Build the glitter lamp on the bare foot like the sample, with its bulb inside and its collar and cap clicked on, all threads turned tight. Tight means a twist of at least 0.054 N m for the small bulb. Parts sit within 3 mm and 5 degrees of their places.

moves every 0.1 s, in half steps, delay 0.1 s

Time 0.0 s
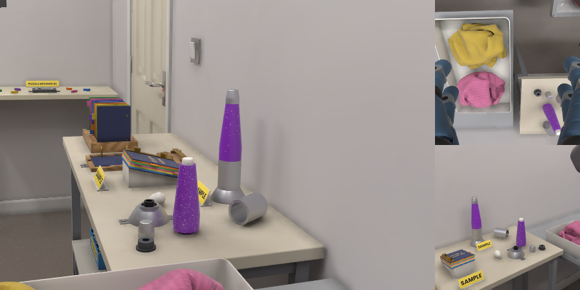C513 R414526436500600500466500594126t518426647i518574647m482574647r482426647e343452497

hold
R511508523500500502500t500504500i500496500m500496500r500504500
R528518558499502504500t500507500i500493500m500493500r500507500
R542530587499502506500t500510500i500491500m500491500r500509500
R549534601499502506500t500510500i500490500m500490500r500510500
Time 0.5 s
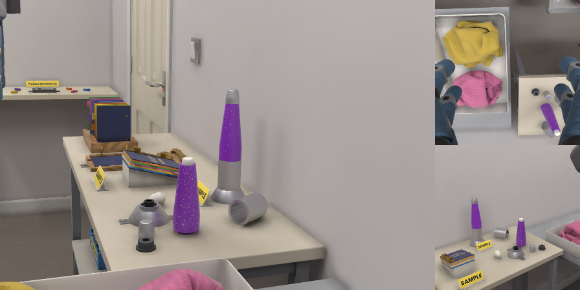C513 R416527441499600499467500594123t518430647i518569647m482569647r482431647e342452497

R552538606498502508500t500508500i500490500m500490500r500510500
R554538608498502508500t500506500i500490500m500490500r500510500
R552540608498502508500t500505500i500489500m500489500r500511500
R552542608499502506500t500506500i500489500m500489500r500511500
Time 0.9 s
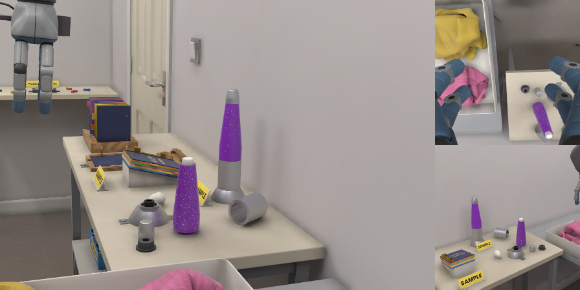C513 R427536465492600497468500595096t518443647i518555647m482555647r482445647e344452493

R552542606499502506500t500507500i500489500m500489500r500511500
R552544606501502506500t500508500i500489500m500489500r500511500
R552544606501504506500t500508500i500489500m500489500r500511500
R552546606501504506500t500508500i500489500m500489500r500511500
